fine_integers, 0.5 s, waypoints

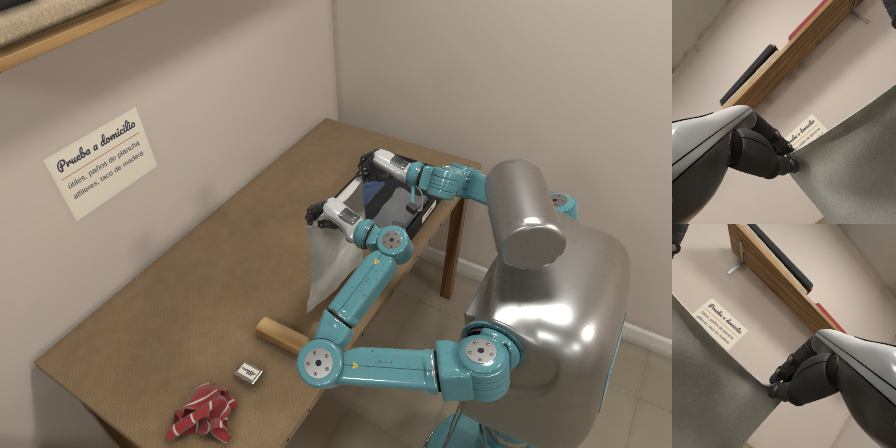R 541 -99 1221, 78 0 -62, 62 1 78, 0, tips 15 37 125, 22 49 125, 4 49 126. L 541 110 1221, 78 0 -62, -62 0 -78, 0, tips 16 -39 126, 22 -52 126, 4 -51 126. Base. Camera -10 786 2006, 43 -59 -68, -84 -55 -6
54082,-9941,122110,16787,16857,8089,0,1502,3658,12546,2224,4934,12540,432,4869,12566,54150,10987,122141,-16823,16853,-8129,0,1585,-3862,12561,2184,-5236,12628,420,-5051,12600,0,0,0

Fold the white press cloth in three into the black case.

53039,-9999,123564,16786,16813,8171,0,1629,5429,11974,1983,4002,12178,470,4294,12267,53151,10987,123583,-16806,16815,-8179,0,1656,-5705,11901,2004,-3963,12135,461,-4453,12303,-9,13,0
